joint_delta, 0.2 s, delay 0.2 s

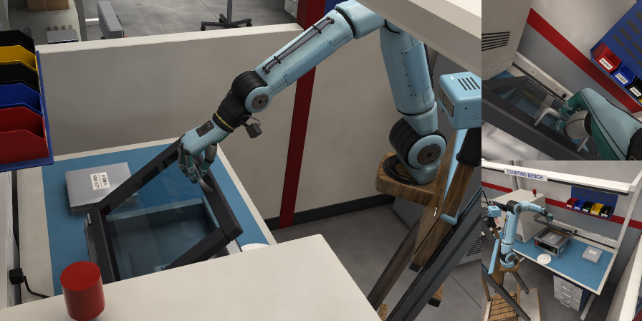R joints -37 19 9 104 -11 16 9, 638 404 1290, 6 7 -100, 71 70 9, 0, tips 15 43 123, 22 52 126, 4 51 123, -13 50 122, -28 63 109. Torso joints 803. Camera 185 1244 2016, 31 -75 -58, -91 -41 5

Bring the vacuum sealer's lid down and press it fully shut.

R453509441642479384530500t502519492i498486494m500499500r501498499l501499500
